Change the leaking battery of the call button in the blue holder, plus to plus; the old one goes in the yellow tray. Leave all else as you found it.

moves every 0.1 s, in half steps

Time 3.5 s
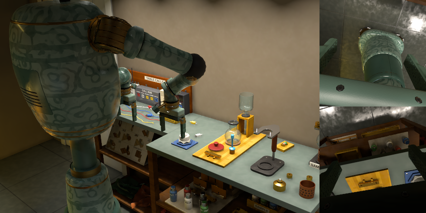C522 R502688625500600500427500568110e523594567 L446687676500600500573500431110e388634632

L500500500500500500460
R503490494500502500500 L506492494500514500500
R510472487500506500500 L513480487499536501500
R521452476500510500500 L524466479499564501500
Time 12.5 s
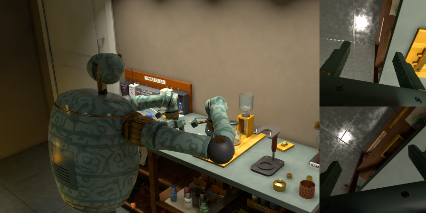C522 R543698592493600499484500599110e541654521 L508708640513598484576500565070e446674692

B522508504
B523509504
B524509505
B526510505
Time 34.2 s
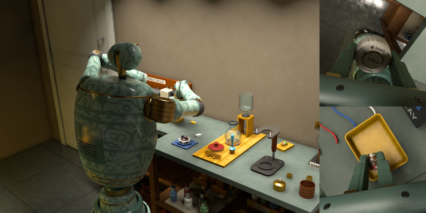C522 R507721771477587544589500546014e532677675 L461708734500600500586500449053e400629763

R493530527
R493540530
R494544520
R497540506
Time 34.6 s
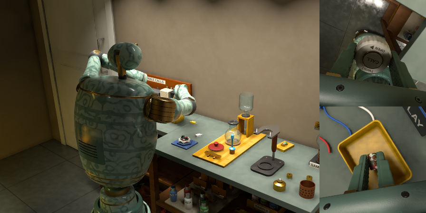C522 R505729777477587544589500546014e522677680 L461708734500600500586500449053e400629763

R501528499
R501514499
R499504499
R499504499500500500512
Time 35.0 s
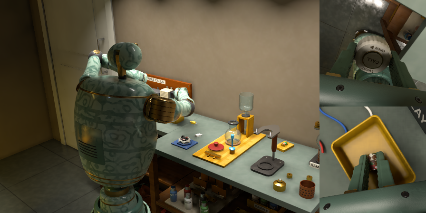C522 R506733777478586545589500545014e521679680 L461708734500600500586500449053e400629763

hold
hold
hold
hold
hold
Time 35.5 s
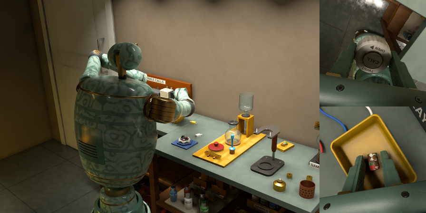C522 R506733777477586545589500545026e521679680 L461708734500600500586500449053e400629763

R500478500
R503454497500500500497
R517432477500504500500
R534420452500510500500
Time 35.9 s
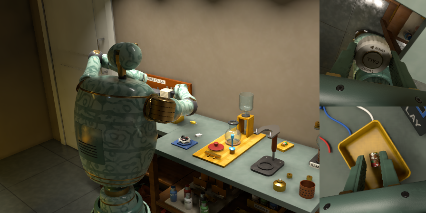C522 R507725775478587545590500544023e527677678 L461708734500600500586500449053e400629763

R555422428500518500500
R569434411501526499500e602496421
R574440404500530497500e592496414
R576442401499532499500
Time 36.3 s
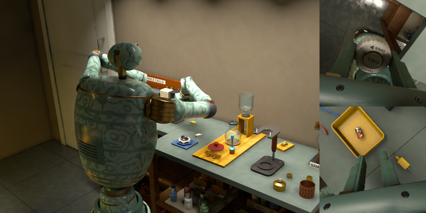C522 R521710758487586549596498528023e549675662 L461708734500600500586500449053e399629763

R578444400499532499500
R581450400499532499500
R585460398499534499500
R589466397499536499500
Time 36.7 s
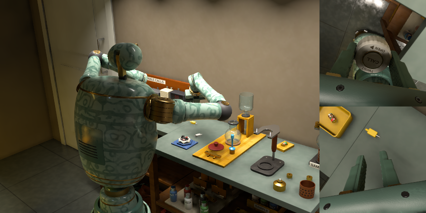C522 R538700737500586551600497504023e563670643 L461708734500600500586500449053e399629763

R590470398499536499500
R592472400497536497500
R592474400497534497500
R595474397499536499500
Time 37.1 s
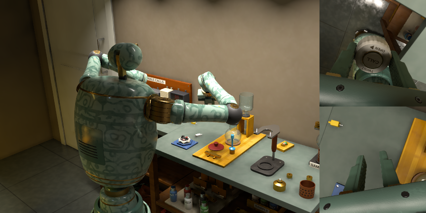C522 R558694716515586548598496478023e570666622 L461708734500600500586500449053e399629763

R596478398499536499500
R599484401497534497500
R603490405497534497500
R606494411497532497500
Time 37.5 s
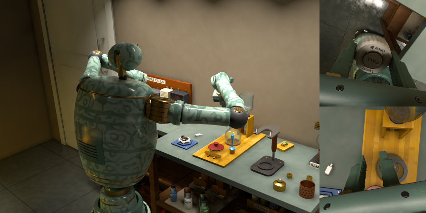C522 R580691696527586542589494454023e570662602 L461708734500600500586500449053e399629763

R609500414497532497500
R612508417497532497500
R615520431499530499500
R617532445499528499500
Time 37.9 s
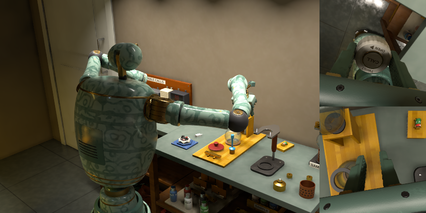C522 R605693679537587534576493435023e568660591 L461708734500600500586500449053e399629763

R619546460497528497500
R616556472499524496500
R607562475500518497500
R595564473500512497500
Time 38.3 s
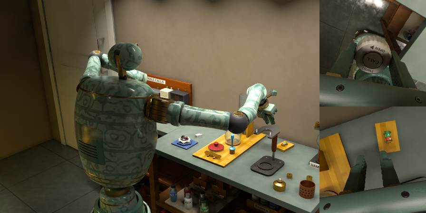C522 R630704673543587526563492423023e569664596 L461708734500600500586500449053e400629763

R569554476499506499500
R545538483
R523520492
hold
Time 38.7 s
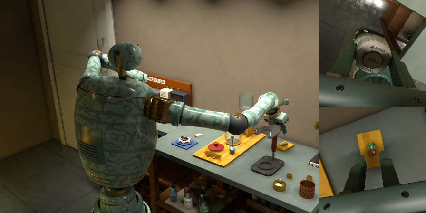C522 R641713669544587525561491421023e569668600 L461708734500600500586500449053e400629763

R499500501
hold
hold
hold
hold
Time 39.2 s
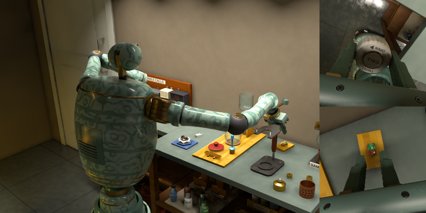C522 R641713669544586525561491421023e569668600 L461708734500600500586500449053e400629763

Re503482497
Re504470496
Re503468497
Re504472501
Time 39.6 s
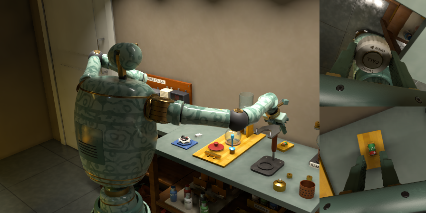C522 R641713669544586524561491421023e570663600 L461708734500600500586500449053e400629763

Re503470500
R497500500e503470500
R499500501e501470501
Re503472506
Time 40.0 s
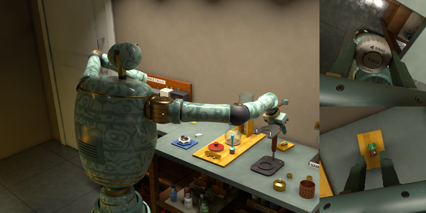C522 R641713669544586524561491421023e570657600 L461708734500600500586500449053e400629763

Re501472504
R497498500e501474504
Re501484504
hold
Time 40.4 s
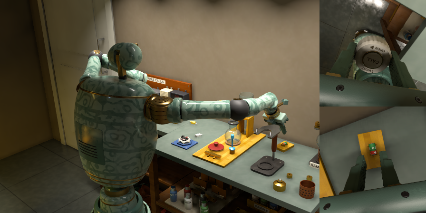C522 R641713669544586524561491421023e570652601 L461708734500600500586500449053e400629763

hold
R504512501
R508526506
R513540510501500501500
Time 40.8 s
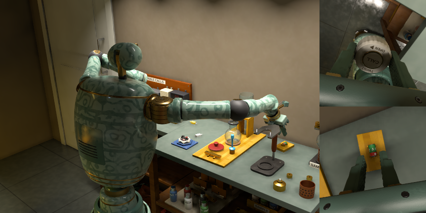C522 R642717670544586524561491421023e571653603 L461708734500600500586500449053e400629763

R517548511
R518552510
R517550508
R511536506
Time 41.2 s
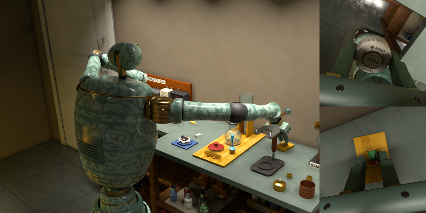C522 R646728673544587525561492421023e571659611 L461708734500600500586500449053e400629763

R506522503
R503512500
R503508500
hold
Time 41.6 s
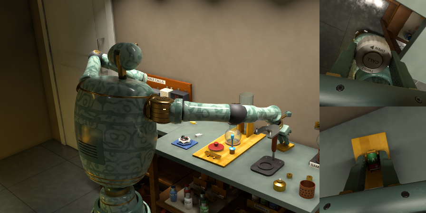C522 R647731673544586525561492421023e571661613 L461708734500600500586500449053e400629763

hold
R499498499500500500477
hold
hold
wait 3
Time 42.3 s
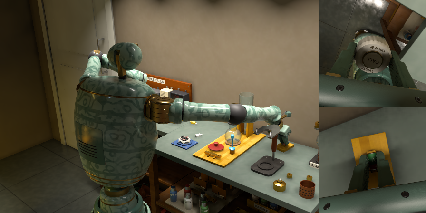C522 R647731673544586525561492421014e571661613 L461708734500600500586500449053e400629763

R499490501
R499482501
R499472501
R493460501
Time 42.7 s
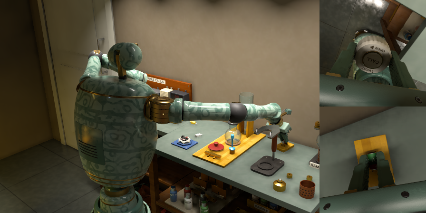C522 R647726673544586525561492421014e571660613 L461708734500600500586500449053e400629763

R473440507500498500500
R451422510501496499500
R426414509500494500500
R408416507501492501500
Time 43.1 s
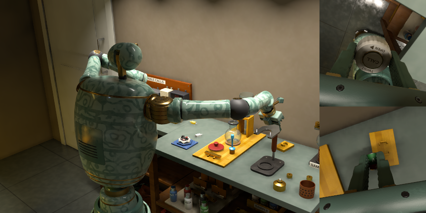C522 R634710675544586527564491423014e571651603 L461708734500600500586500449053e400629763

R397422510501488501500
R393428511500484503500
R387438517500474503500
R381450523500464503500e487484459
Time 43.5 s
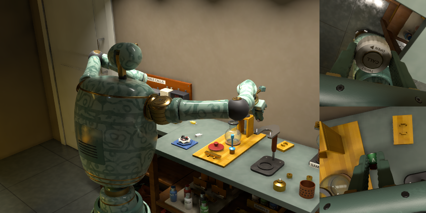C522 R611696677539586533575492434014e568647590 L461708734500600500586500449053e400629763

R376462525501458504500e489488469
R371470527501452504500e492494477
R368482527501444504500
R364494528501436504500
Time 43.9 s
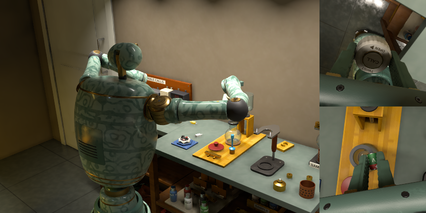C522 R583691682522586545594494466014e566645585 L461708734500600500586500449053e400629763

R366508527500428506500
R366518524500424506500
R366526521500422506500
R368530521500422506500
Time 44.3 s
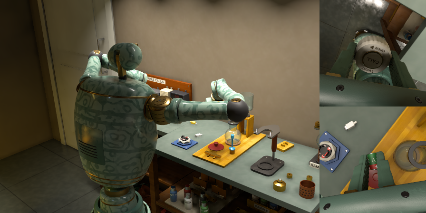C522 R555695686493587549598496520014e567646586 L461708734500600500586500449053e400629763

R374546521500428506500e516500544
R381562520500434506500e517502557
R393576520499444504500
R402584518499452504500
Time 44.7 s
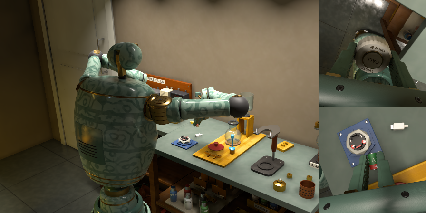C522 R531709690470587539580500561014e570647598 L461708734500600500586500449053e400629763

R424574514500462503500
R446552508500472503500
R470526504501484501500
hold
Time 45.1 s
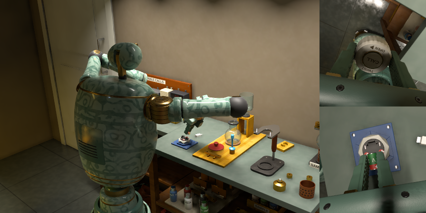C522 R522719692463586534568500573014e571652609 L461708734500600500586500449053e400629763

R497500500
hold
R497500500
R496502504
R490506510
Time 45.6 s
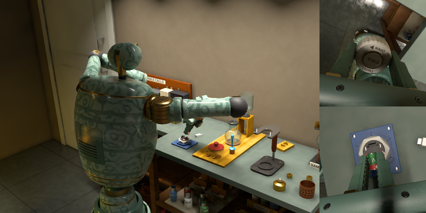C522 R521719692463586534568500573014e571652610 L461708734500600500586500449053e400629763

R484510516
R479512518500502500500
R484514513
R494514506
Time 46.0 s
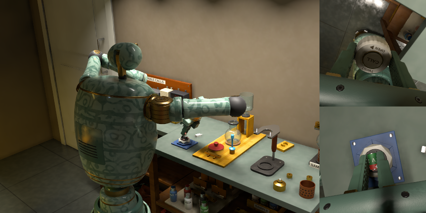C522 R518722696463586534568501573014e571654615 L461708734500600500586500449053e400629763

R500510500
R500508500
R499508499
R499508499
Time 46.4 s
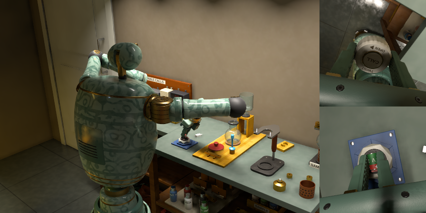C522 R518724696463586534569500573014e571655616 L461708734500600500586500449053e400629763

hold
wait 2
R500502500
R500506500
R499510499
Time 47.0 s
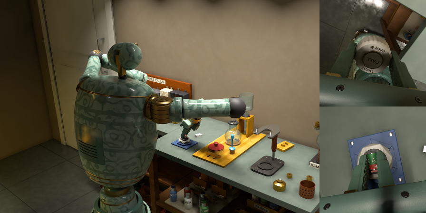C522 R518725696463586534569500573014e571655616 L461708734500600500586500449053e400629763

R499512499
R499516499
R499516499
R500516497e500500508
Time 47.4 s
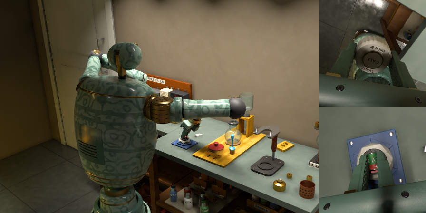C522 R518726696463586535569500573014e571656616 L461708734500600500586500449053e400629763

R500518497
R500520497
R501520499
R501520499
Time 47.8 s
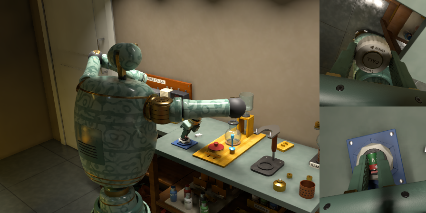C522 R518727696463586535568500573014e571656616 L461708734500600500586500449053e400629763

R501520499496500499500
hold
hold
R501512499
R501506499
